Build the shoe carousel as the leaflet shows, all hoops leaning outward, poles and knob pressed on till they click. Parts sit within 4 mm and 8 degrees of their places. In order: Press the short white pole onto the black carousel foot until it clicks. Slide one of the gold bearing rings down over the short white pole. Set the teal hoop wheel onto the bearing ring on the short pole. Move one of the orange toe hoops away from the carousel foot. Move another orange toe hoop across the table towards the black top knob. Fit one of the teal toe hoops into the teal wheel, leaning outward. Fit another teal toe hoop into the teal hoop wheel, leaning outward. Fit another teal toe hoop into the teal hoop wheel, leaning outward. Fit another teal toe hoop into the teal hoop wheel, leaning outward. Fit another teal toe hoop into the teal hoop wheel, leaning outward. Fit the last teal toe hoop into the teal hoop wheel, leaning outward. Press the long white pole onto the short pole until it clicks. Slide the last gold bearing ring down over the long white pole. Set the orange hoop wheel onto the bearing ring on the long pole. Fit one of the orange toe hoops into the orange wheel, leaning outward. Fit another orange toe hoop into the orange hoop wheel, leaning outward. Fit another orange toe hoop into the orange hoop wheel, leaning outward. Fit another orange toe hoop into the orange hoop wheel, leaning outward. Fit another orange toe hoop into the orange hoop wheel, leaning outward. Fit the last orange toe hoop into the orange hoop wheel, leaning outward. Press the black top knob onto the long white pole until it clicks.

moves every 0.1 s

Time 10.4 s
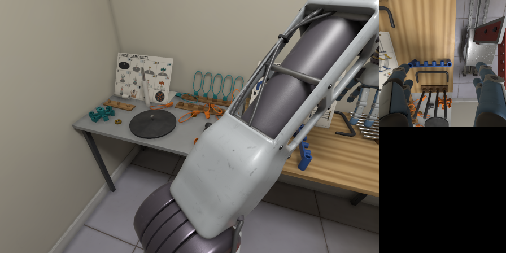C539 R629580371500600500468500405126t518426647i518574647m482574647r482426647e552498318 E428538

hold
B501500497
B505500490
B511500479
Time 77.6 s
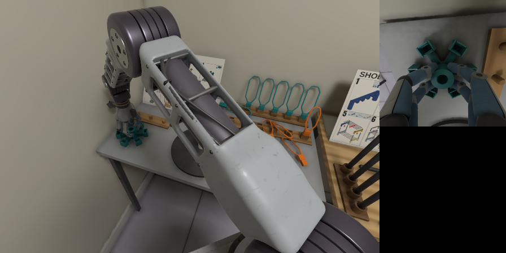C545 R427649396500600500539500592017t520484646i518517646m482519646r482480645e474531335 E481544

Rt498514495i500480492m500479492r500521492
hold
Ri500479491
R500497500
R502487500
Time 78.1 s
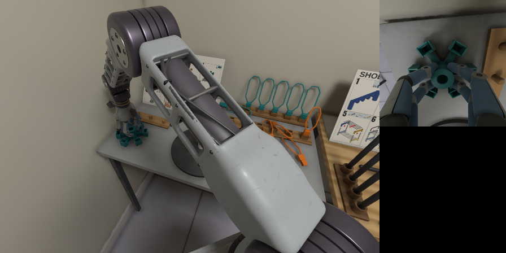C545 R427649396500600500539500592017t519483646i518517646m482519646r482480646e474530335 E481544

R506474498
R519467494500502499500
R532467490499504499500t499516493i500478490m500477490r500523490
R540467488499505499500t499518492i501475488m501474488r501526489
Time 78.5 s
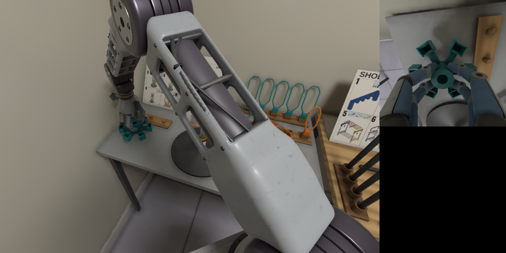C545 R436636394501600500543500590017t519483646i518517646m482519646r482480646e479519332 E481544

R542466487499505500500t499520491i501472486m501471486r501529487
R542464487500505500500t498521490i501470485m501470485r501530486
R542464487500506500500i501471485
R542464487500506500500m501470486r501530486
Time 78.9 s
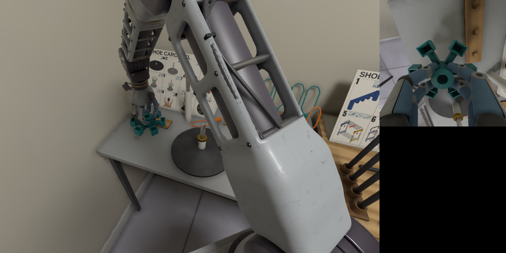C545 R453621388500600500550500587017t519484646i518517646m482519646r482480646e491503325 E481544

R543466487501506500500
R544468487501507501500
R545470487501508501500
R548474487501508500500
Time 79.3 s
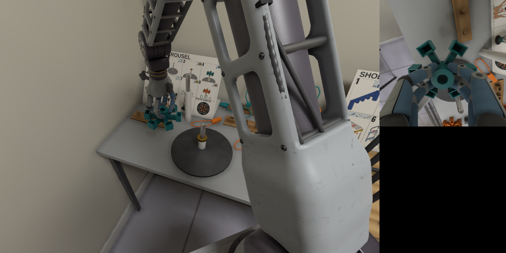C545 R472609383498600502558499581017t519484646i518517646m482519646r482480646e504489316 E481544

R550479486501508500500
R552485486500510500500
R553490487500511500500
R552495488499511499500
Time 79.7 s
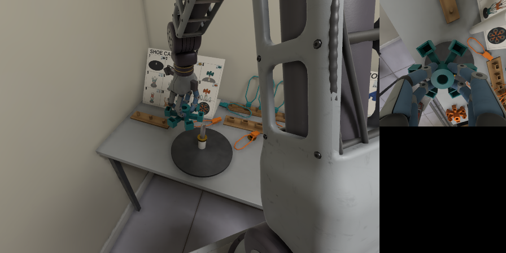C544 R493603377498600503569499573017t519484646i518517646m482519646r482480646e516481307 E481544

R549500488498510499500
R540505490498508499500
R529507493498506499500t498520491i501471486m501470486r501530486
R515505497499504499500i501471486m501470486r501530486
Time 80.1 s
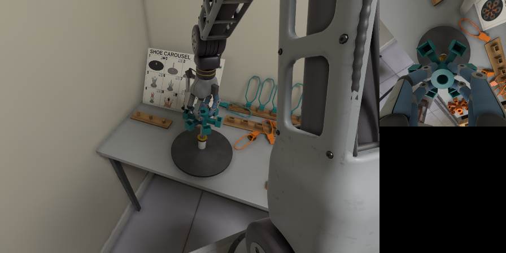C545 R508605373499600500576500565017t519484646i518517646m482519646r482480646e523478304 E481544

R506502499499502499500i501471485m501470485r501530485
Ri501471485m501470485r501530485
Ri501471486m501470486r501530486
Ri501471486m501470486r501530486
Ri502471486m502470486r501530486
Ri502471485m502470485r502530485
Ri502471485m502470485r502530485
Ri502471486m502470486r502530486
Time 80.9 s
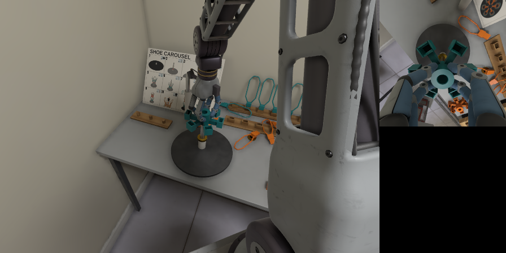C545 R508605373500600500577500564017t519484646i518517646m482519646r482480645e524479305 E481544

R499503501500499500500i502471486m502470486r502530486
R499506502500498500500i502471485m502470485r502530485
R499506502i502471485m502470485r502530485
Ri502471486m502470486r502530486
